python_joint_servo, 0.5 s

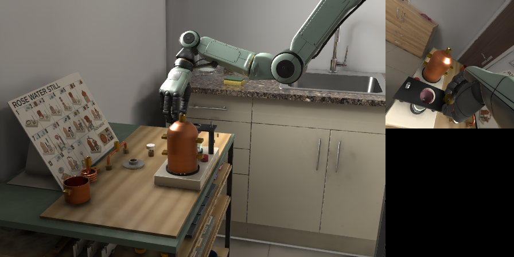R joints 11 25 79 37 -99 -78, 627 23 1016, -1 0 -100, 25 97 0, 21, tips 19 36 148, 31 77 149, 8 75 149, -13 49 75. Torso joints 838. Base. Camera 222 1445 1504, 23 -91 -33, -97 -24 1
arm.servo_j([0.184, 0.434, 1.386, 0.649, -1.733, -1.361])
arm.gripper.move(0.021)
arm.move_thumb(0.019, 0.036, 0.148)
arm.move_index(0.031, 0.077, 0.149)
arm.move_middle(0.008, 0.075, 0.149)
arm.move_ring(-0.013, 0.049, 0.075)
torso.move(0.838)
base.move(0.000, 0.000, 0.000)

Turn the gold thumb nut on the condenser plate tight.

arm.servo_j([0.122, 0.208, 1.719, 0.380, -1.402, -0.615])
arm.gripper.move(0.005)
arm.move_thumb(0.021, 0.048, 0.145)
arm.move_index(0.029, 0.071, 0.148)
arm.move_middle(0.008, 0.068, 0.147)
arm.move_ring(-0.013, 0.050, 0.070)
